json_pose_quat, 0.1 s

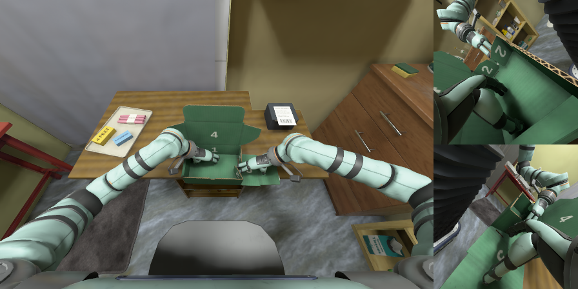R 363 -134 785, 0 5 -100, 4 100 5, 81, tips 13 -11 103, 18 89 104, 3 89 106. L 411 44 774, 14 -1 -99, -6 100 -1, 65, tips 11 0 104, 17 -78 105, 4 -78 105. Base. Head 0 48. Camera 152 -1 1318, 54 0 -84, 0 -100 0
{"right": {"position": [0.363, -0.134, 0.785], "rotation": [0.001, 0.020, 0.999, 0.027], "gripper": 0.081, "thumb": [0.013, -0.011, 0.103], "index": [0.018, 0.089, 0.104], "middle": [0.003, 0.089, 0.106]}, "left": {"position": [0.411, 0.044, 0.774], "rotation": [0.071, -0.030, 0.997, -0.005], "gripper": 0.065, "thumb": [0.011, 0.000, 0.104], "index": [0.017, -0.078, 0.105], "middle": [0.004, -0.078, 0.105]}, "base": [0.000, 0.000, 0.000], "head": [-0.001, 0.838]}

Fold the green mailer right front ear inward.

{"right": {"position": [0.350, -0.108, 0.782], "index": [0.019, 0.090, 0.104], "middle": [0.003, 0.090, 0.105]}, "left": {"position": [0.412, 0.045, 0.764], "rotation": [0.071, -0.030, 0.997, 0.003], "gripper": 0.064, "thumb": [0.013, -0.001, 0.104], "index": [0.018, -0.077, 0.106]}}
